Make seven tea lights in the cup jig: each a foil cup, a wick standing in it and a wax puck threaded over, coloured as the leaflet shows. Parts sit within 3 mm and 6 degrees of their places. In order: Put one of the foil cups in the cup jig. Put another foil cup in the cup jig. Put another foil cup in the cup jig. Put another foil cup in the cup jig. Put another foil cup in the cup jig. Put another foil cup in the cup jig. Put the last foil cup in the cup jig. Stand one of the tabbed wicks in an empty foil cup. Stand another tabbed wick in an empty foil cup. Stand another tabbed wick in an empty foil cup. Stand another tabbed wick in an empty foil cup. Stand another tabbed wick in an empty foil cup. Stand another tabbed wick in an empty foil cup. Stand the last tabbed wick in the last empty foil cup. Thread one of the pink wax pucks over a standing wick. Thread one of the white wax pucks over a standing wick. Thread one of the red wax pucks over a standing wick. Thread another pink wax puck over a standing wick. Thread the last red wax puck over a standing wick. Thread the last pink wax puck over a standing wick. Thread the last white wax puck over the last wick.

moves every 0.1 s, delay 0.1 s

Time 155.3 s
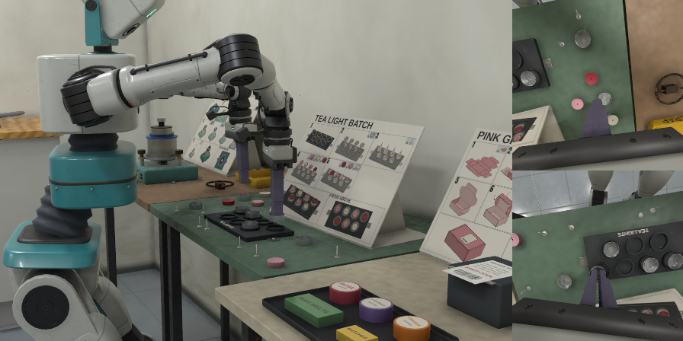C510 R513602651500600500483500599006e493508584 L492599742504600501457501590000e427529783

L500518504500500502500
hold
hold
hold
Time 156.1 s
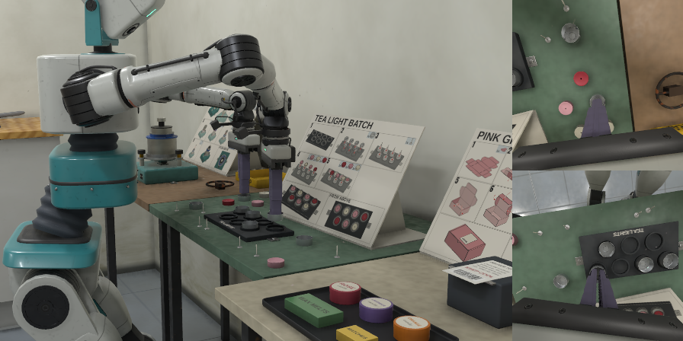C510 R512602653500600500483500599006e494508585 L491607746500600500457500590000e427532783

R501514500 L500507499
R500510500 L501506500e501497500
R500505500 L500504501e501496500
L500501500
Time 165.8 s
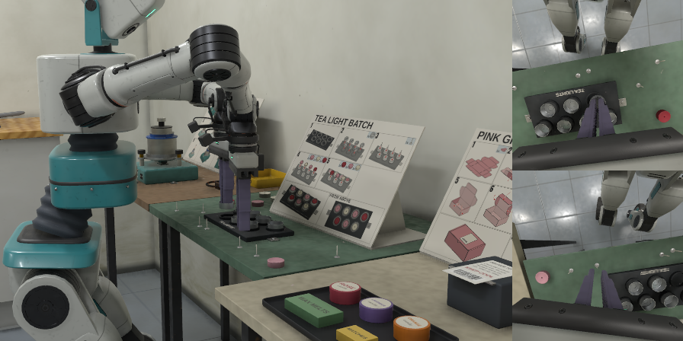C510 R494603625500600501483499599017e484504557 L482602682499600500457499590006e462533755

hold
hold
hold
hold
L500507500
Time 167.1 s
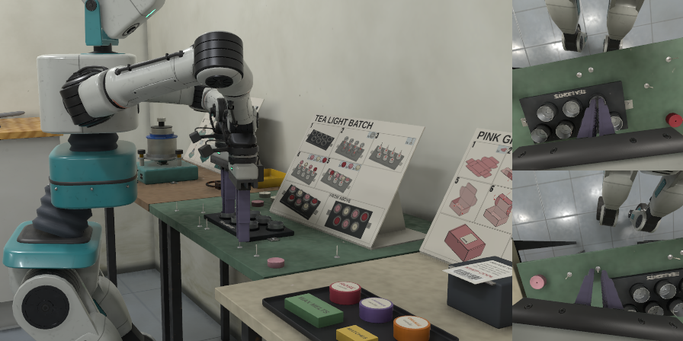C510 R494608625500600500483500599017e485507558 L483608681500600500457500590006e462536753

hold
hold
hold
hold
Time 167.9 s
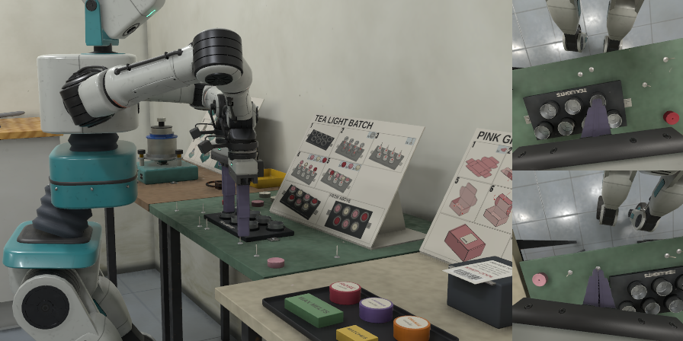C510 R494604626501600500483500599000e485506558 L483604681500600500457500590000e463535753

R507484539e513489536 L486481525
R509492548e516496545 L480490536
R509498548e515502545 L476497541
R508502540e511504538 L474503543
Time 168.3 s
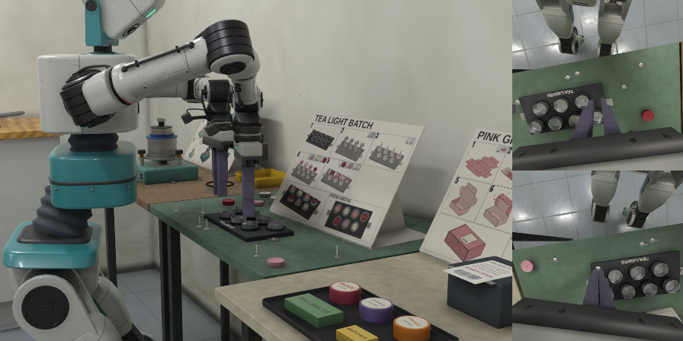C510 R497598643500600499483501598000e489501572 L476597693500600500457500590017e456531763

R506502530 L476508540
R503502516 L483516529
R501501505 L491521516
L496515506
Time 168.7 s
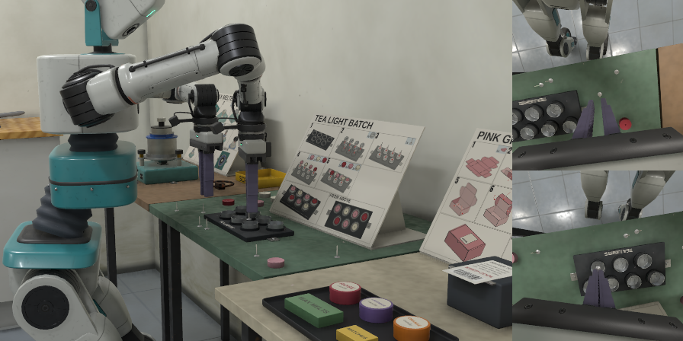C510 R498599654500600499483501599000e492503585 L467602708500600500457500590017e439532777

hold
hold
hold
R501507500
R502513500 L500501500e500496501
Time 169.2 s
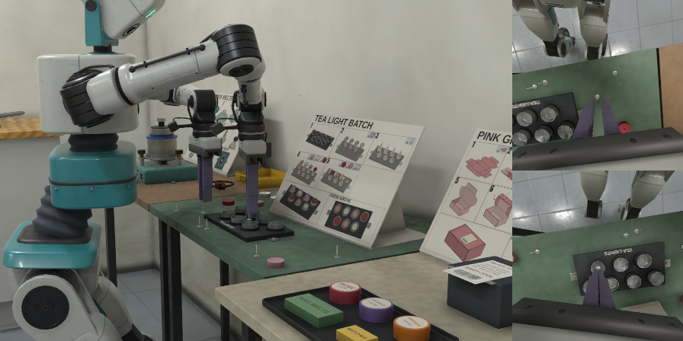C510 R499599654500600500483500599000e492503584 L466604708500600500457500590017e437534778

R501513500 L500507500
R500510500 L500513500
R500506500 L500510500
hold
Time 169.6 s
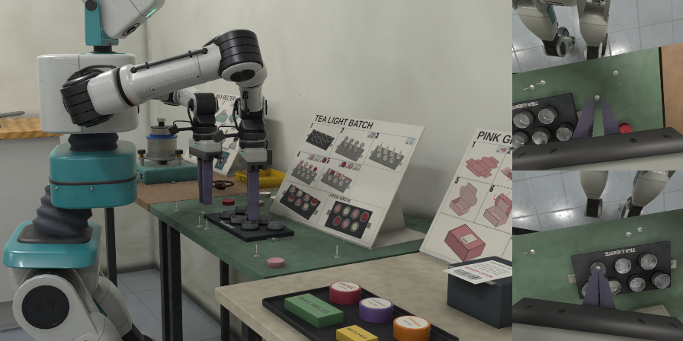C510 R499604654500600500483500599000e493506585 L466607708500600500457500590017e438534778

hold
R500500500500500500517 L500500500500500500483
hold
hold
hold
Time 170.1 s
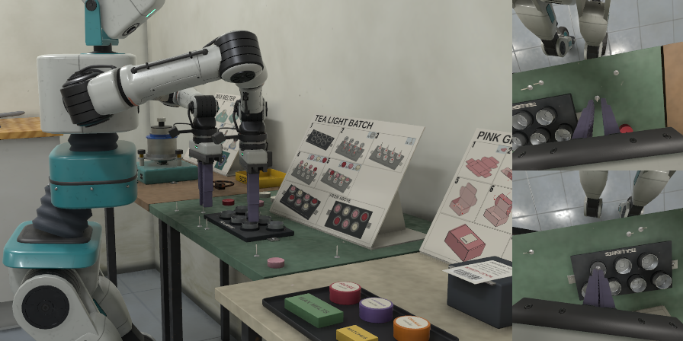C510 R499605654500600500483500599000e493506585 L466608708500600500457500590011e438534778

hold
hold
R500498500 L500498500
R502487498 L502487498
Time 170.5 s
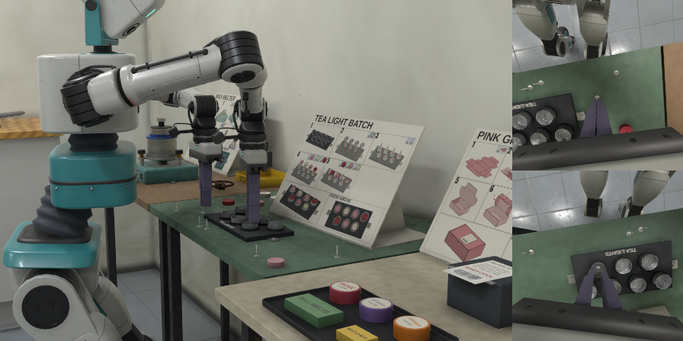C510 R499605654500600500483500599017e493506585 L466608708500600500457500590000e438534778

R506477494 L508476496
R518483480 L522477488
R532495466500501501500 L536485481
R538501459500502501500e494505470 L544493476
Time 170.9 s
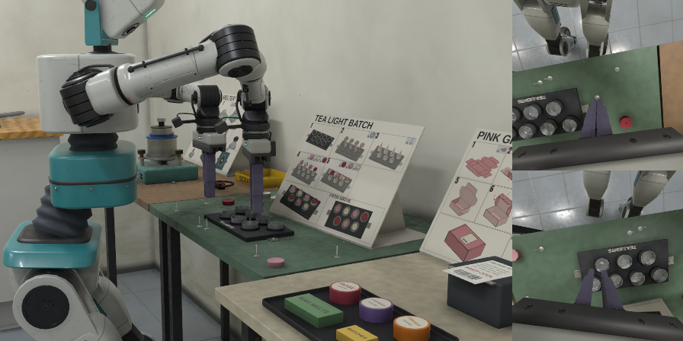C510 R503598650501600500483500598017e492503580 L471600706500600500457500590000e442531775

R539501459500503500500e493504473 L544498476
R538499460e494506477 L537500480
R538500459499502500500e495507481 L528502485
R538500459499502500500e495506484 L516502492
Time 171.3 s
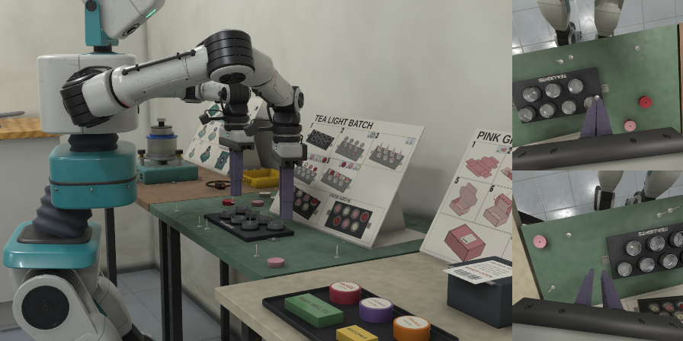C510 R520598632500600501486499599017e489506568 L489598697499600500457499590000e455531763

R538500460500502499500
R538501460500502499500
R537504461499502499500
R528513470499502499500
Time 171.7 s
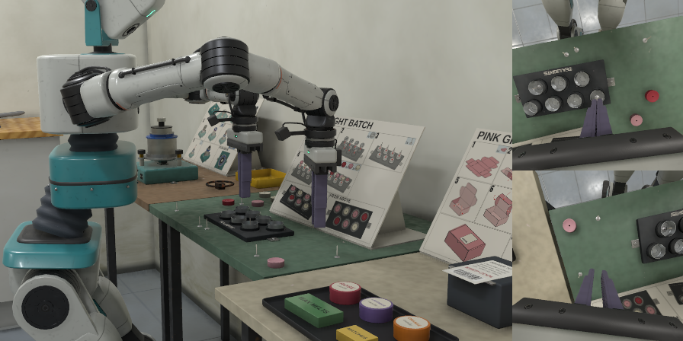C510 R537598615499600501489499599017e488510562 L493599695500600500457500590000e457531761

R517520481
R508514492
hold
R501500500 L500500500
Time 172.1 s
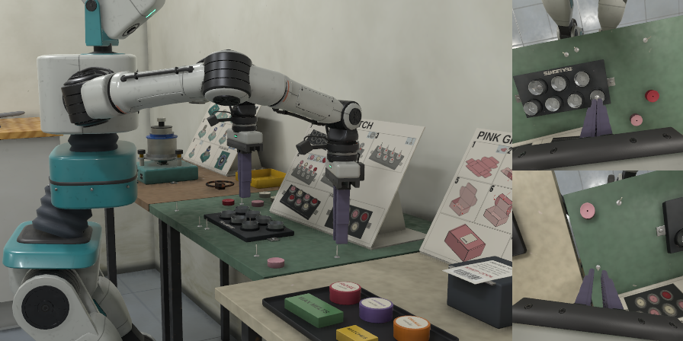C510 R546604606500600500491500600017e489515562 L493599695500600500457500590000e457531761

R500500500
L500501500
L501507500
R500501500 L501513501
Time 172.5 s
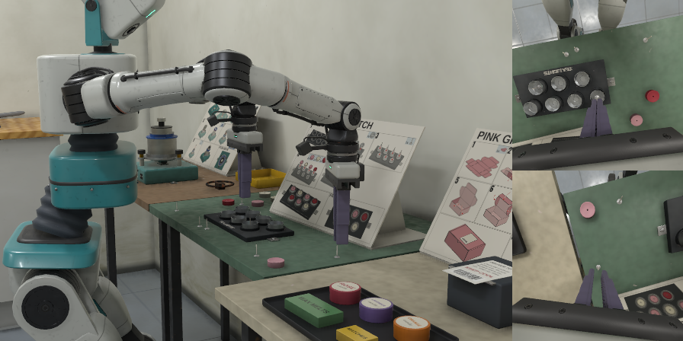C510 R546604606500600500491500600017e489515562 L493599695500600500457500590000e457531761

R500507500 L501513501
R500513500 L500510500
R500510501 L500506500
L500502500
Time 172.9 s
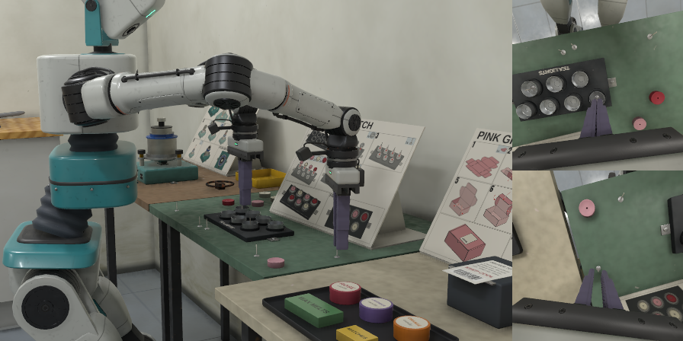C510 R546608606500600500491500600017e489517562 L493604695500600500457500590000e457534761

hold
R500500500500500500483 L500500500500500500517
hold
hold
hold
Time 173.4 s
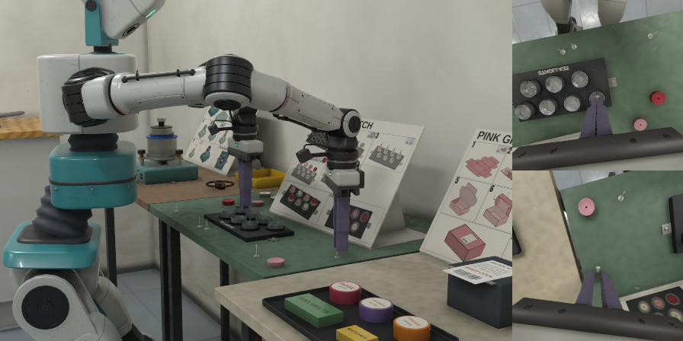C510 R546608606500600500491500600004e489517562 L493605695500600500457500591000e457534761

hold
hold
R500497501 L499498499
R498486503 L492492494500498500500
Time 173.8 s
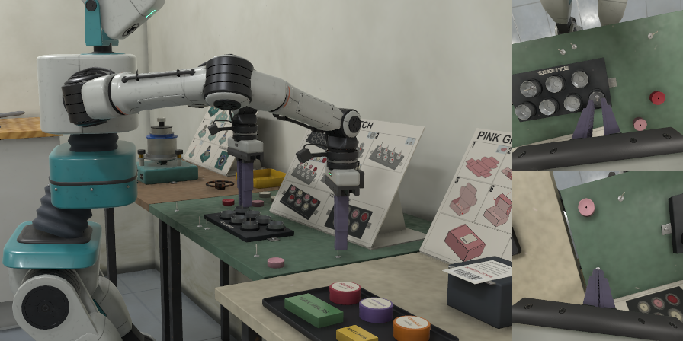C510 R546608606500600500491500600000e489517562 L493605695500600500457500590017e457534761

R494475509e497483500 L483486486500496500500
R485476523500499500500 L471489476500493500500
R476485537500498500500 L462496469500490500500
R471494544500497501500 L458500467500489500500
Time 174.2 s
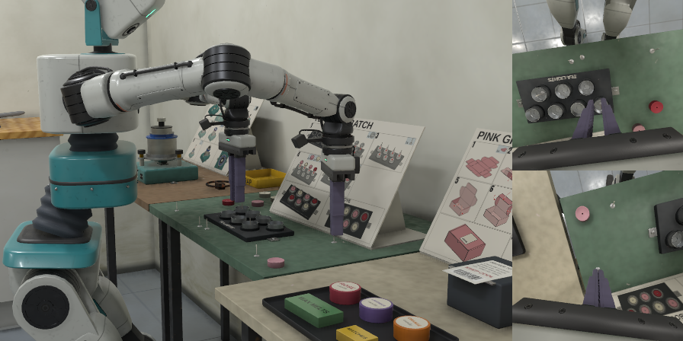C510 R543600611501600500490500600001e489512563 L486600689500600500452500588017e459532759

R471498546 L459502468500489500500e514501478
R470500546500498500500 L467508474500490501500
R470500546500497500500 L477513481500492501500
R471500546e506493527 L488509490
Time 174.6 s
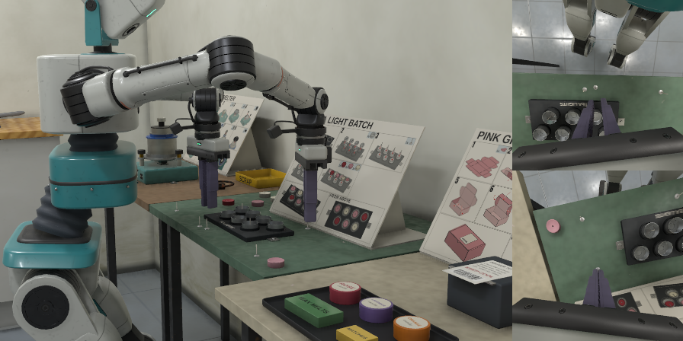C510 R530598630501600500487501599001e491508570 L470602675500600501438500579017e465534750

R471501544501498501500e505493528 L496503497499499500500
R475501538
R481502529500498500500
R490502516
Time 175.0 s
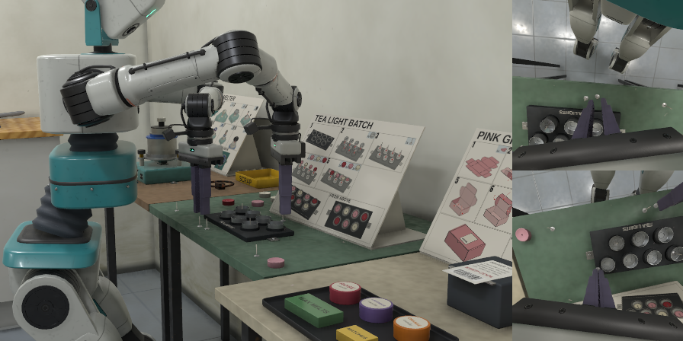C510 R517598649500600500484500599001e493506582 L466604672500600500435500576017e466535747

R497501505
R500500500
hold
R500501500
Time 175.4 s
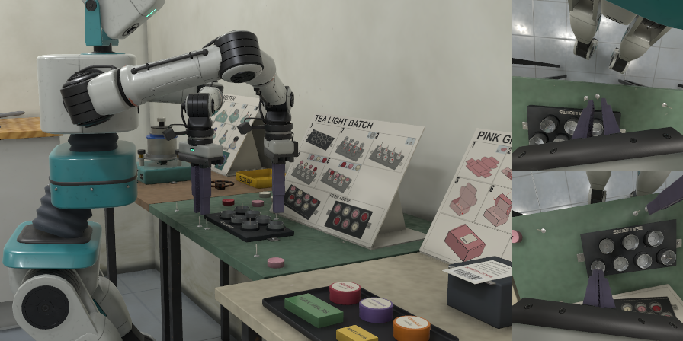C510 R514599653500600499482501598001e493506586 L467604672500600500436500577017e466535748

R499507500
R499513499 L500501500
R499513499 L500507500
R499510500 L500513500
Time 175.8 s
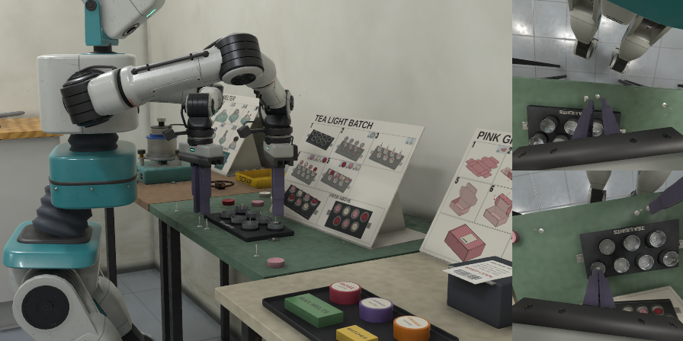C510 R514602653500600500482500598001e494508586 L467604672500600500436500577017e466536748

R500506500 L500510500
hold
hold
R500499500500500500516 L500500500500500500483
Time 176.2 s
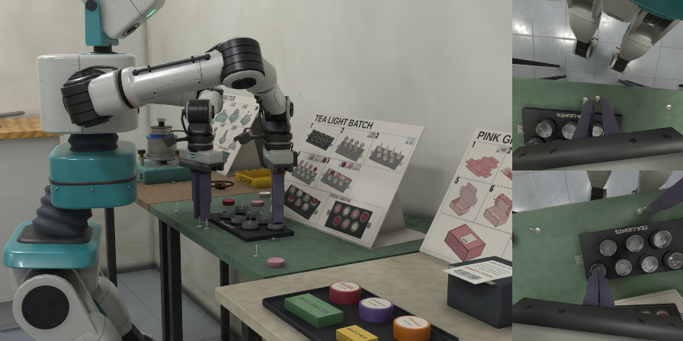C510 R514605653500600500482501598001e494509586 L467608672500600500436500577017e466538748

hold
hold
hold
hold
hold
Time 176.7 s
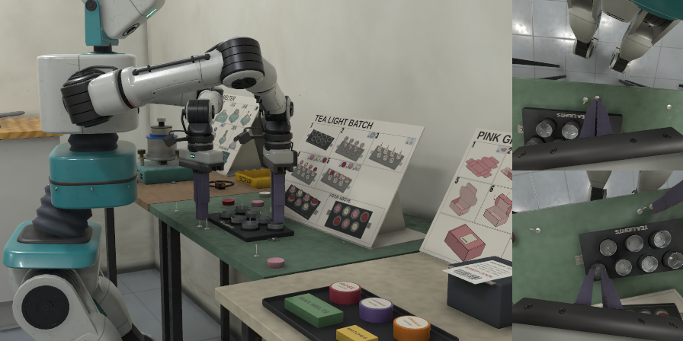C510 R514604653500600500482501598016e494509586 L467608672500600500436500577000e466538748

R500499500 L500498500
R499490498 L503486502
R498482494 L509475505
R494486478 L524477512
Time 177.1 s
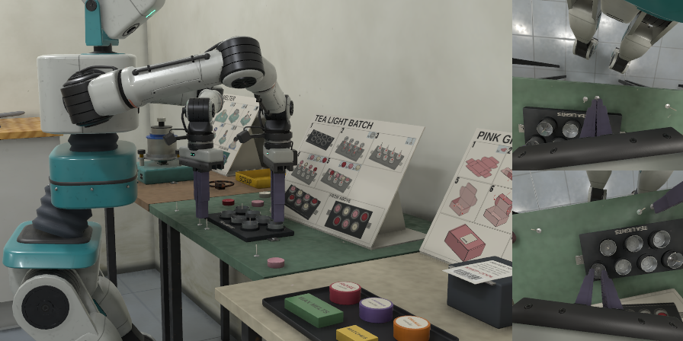C510 R514603652500600500482500598016e494508585 L467606673500600500436500577000e466536748

R490495462 L537486519
R489500455e487494457 L538494519
R488501454e484495457 L530500516
R488500455e482498458 L516501509
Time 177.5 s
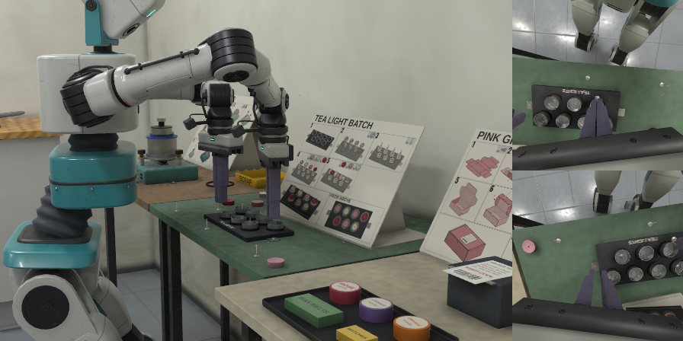C510 R510599638501600500482500598016e490505571 L480599680500600500436500577000e463532753

R488500455500500501500e480501460 L505501503
R488502455e477502460
R488505457
R492510468e484513473
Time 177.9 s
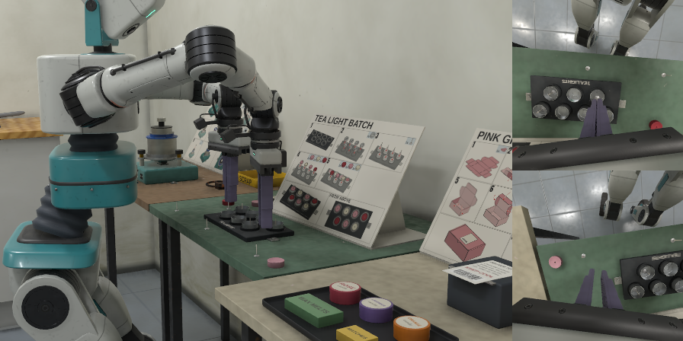C510 R506599618500600501482499598016e481505552 L484599682500600500436500577000e462532754

R495514481e492517483
R497511491e498512494
hold
hold
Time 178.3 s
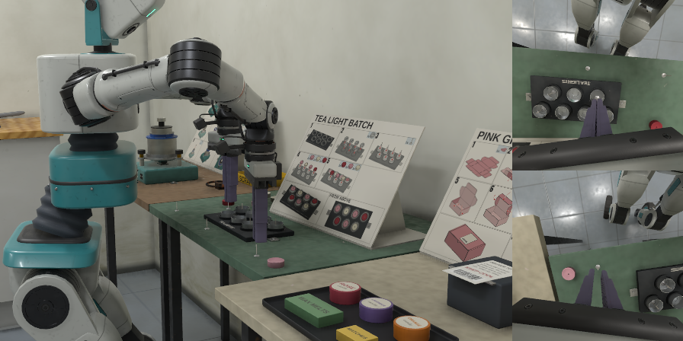C510 R503604608500600500482500598016e476510543 L484599682500600500436500577000e462532754

hold
L500506500
R501501500 L500513500
R501507500 L500514500
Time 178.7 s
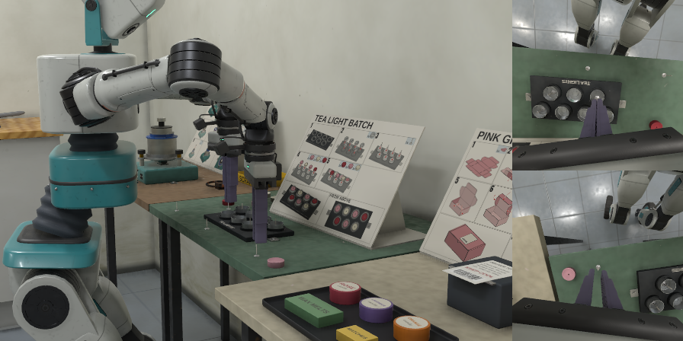C510 R503604608500600500482500598016e476510543 L484600682500600500436500577000e462532754

R500513500 L499511500
R500510500
R500503500 L500501500
hold
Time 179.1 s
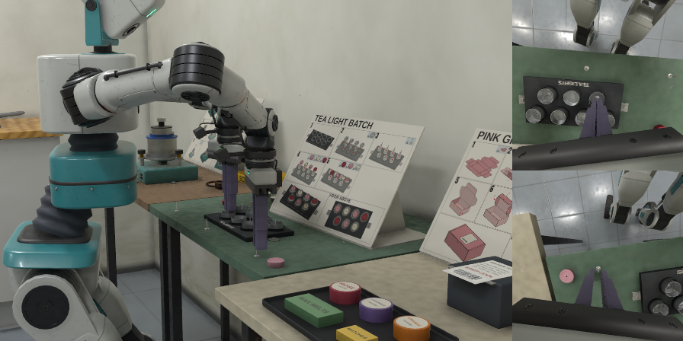C510 R503608608500600500482500598016e477512544 L484605682500600500436500577000e462535754

R500500500500500500483 L500500500500500500517
hold
hold
hold
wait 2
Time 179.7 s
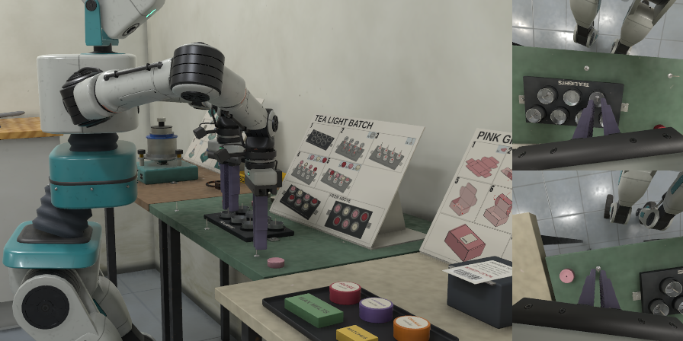C510 R503608608500600500482500598001e477512544 L484605682500600500436500577017e462535754

R500498501 L500498500
R500487502 L498489502
R500475505 L494481506500501501500
R501471518 L482485517498506502500
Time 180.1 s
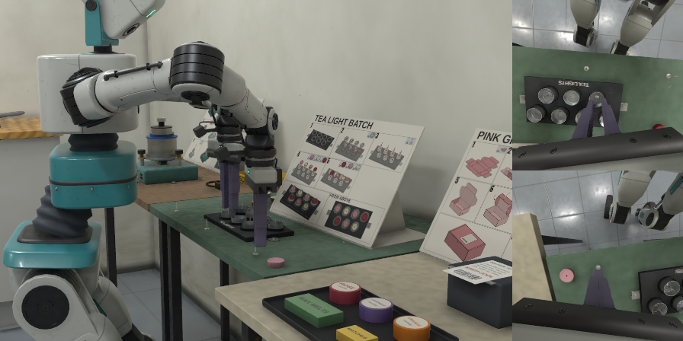C510 R503606609500600500482500598000e477511544 L484603682500600500436500577017e462534754

R503475533 L470494529497510504500
R505485544e522486537 L464499534497512505500
R505495548 L464500534497512506500
R505500549 L464500533498512506500
